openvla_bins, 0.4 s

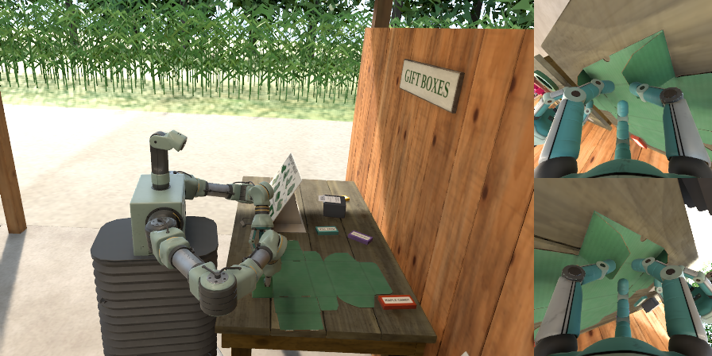R -5 346 1408, -9 59 80, -5 -81 59, 28, tips 0 -21 146, 19 11 146, -19 11 146. L -18 292 1540, 1 98 -19, -10 19 98, 27, tips 0 19 146, 20 -11 147, -19 -12 146. Base. Camera 904, 5 -93 -36

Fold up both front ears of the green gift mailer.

126 140 148 121 128 127 63 128 129 128 128 128 128 128 128 128 129 151 121 135 128 129 65 128 128 129 128 128 128 128 128 128 128 128 128
